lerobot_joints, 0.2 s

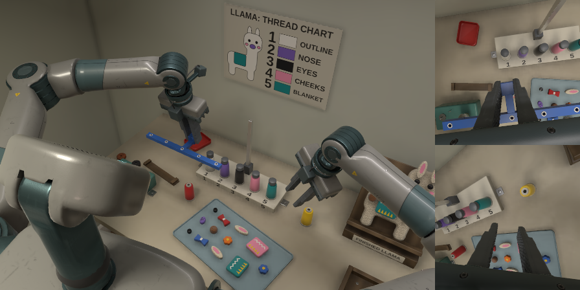R joints 73 56 -64 120 -94 83 110, 568 -225 157, 20 31 -93, -71 -61 -36, 37. L joints 100 30 -88 104 -93 88 60, 641 95 224, 24 -6 -97, -24 -97 -1, 21. Torso joints 681. Base. Camera -134 -248 921, 71 25 -65, 32 -95 -1
{"right_j1.pos": 73.2, "right_j2.pos": 55.5, "right_j3.pos": -63.9, "right_j4.pos": 119.7, "right_j5.pos": -94.0, "right_j6.pos": 83.4, "right_j7.pos": 109.7, "right_grip.pos": 29, "left_j1.pos": 99.8, "left_j2.pos": 29.9, "left_j3.pos": -87.9, "left_j4.pos": 103.9, "left_j5.pos": -93.0, "left_j6.pos": 87.6, "left_j7.pos": 60.1, "left_grip.pos": 16, "t1.pos": 681.0, "forward.pos": 0.0, "left.pos": 0.0, "turn_left.pos": 0.0}

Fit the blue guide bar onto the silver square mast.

{"right_j1.pos": 74.5, "right_j2.pos": 57.9, "right_j3.pos": -65.2, "right_j4.pos": 124.9, "right_j5.pos": -94.8, "right_j6.pos": 87.9, "right_j7.pos": 102.3, "right_grip.pos": 31, "left_j1.pos": 101.0, "left_j2.pos": 20.8, "left_j3.pos": -87.2, "left_j4.pos": 93.0, "left_j5.pos": -92.4, "left_j6.pos": 88.4, "left_j7.pos": 57.8, "left_grip.pos": 1, "t1.pos": 681.0, "forward.pos": 0.1, "left.pos": 0.0, "turn_left.pos": 0.0}
